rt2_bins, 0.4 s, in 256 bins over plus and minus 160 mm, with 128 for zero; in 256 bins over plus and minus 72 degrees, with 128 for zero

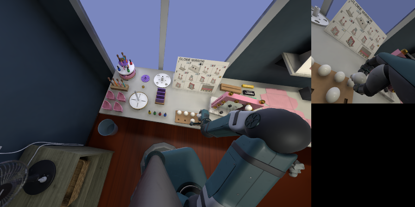R 329 392 134, 11 13 -99, 57 81 17, 28, tips 15 24 124, 24 67 126, 7 68 125. Base. Head 80 67. Camera -50 231 913, 7 38 -92, 99 -17 0

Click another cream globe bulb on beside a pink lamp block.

0 172 124 143 152 165 80 220 128 128 128 128 128 128 128 128 128 128 128 128 128 128
